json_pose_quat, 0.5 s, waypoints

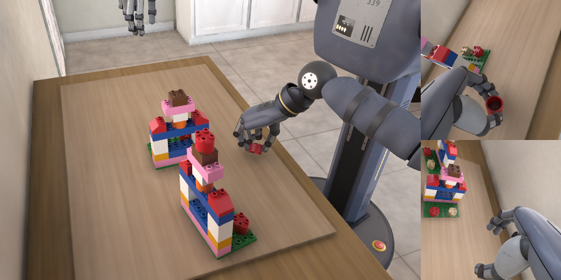R 517 -314 255, 0 0 -100, 81 59 0, 60, tips 15 9 124, 24 84 125, 7 84 126, -9 40 66, -21 39 60. L 422 10 47, 2 2 -100, -57 82 1, 24, tips 16 -28 124, 24 -67 125, 7 -67 125, -10 -42 56, -22 -42 51. Base. Camera 902 474 576, -47 -63 -62, -81 59 1
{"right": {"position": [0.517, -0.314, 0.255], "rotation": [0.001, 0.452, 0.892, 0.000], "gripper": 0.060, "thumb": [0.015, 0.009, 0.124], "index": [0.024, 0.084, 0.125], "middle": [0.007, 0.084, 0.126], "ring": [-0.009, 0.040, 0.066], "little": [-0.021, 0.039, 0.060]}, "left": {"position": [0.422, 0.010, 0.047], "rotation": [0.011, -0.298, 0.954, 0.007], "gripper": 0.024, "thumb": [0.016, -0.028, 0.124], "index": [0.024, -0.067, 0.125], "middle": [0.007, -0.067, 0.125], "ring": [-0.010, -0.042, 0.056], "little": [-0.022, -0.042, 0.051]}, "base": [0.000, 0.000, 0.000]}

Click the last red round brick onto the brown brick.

{"right": {"position": [0.516, -0.314, 0.254], "gripper": 0.059, "index": [0.024, 0.085, 0.125], "middle": [0.006, 0.084, 0.125], "ring": [-0.009, 0.040, 0.067]}, "left": {"position": [0.428, 0.005, 0.046], "rotation": [0.186, -0.288, 0.938, 0.059], "gripper": 0.009, "thumb": [0.019, -0.063, 0.109], "index": [0.021, -0.048, 0.119], "middle": [0.006, -0.047, 0.117], "ring": [-0.011, -0.042, 0.057]}}
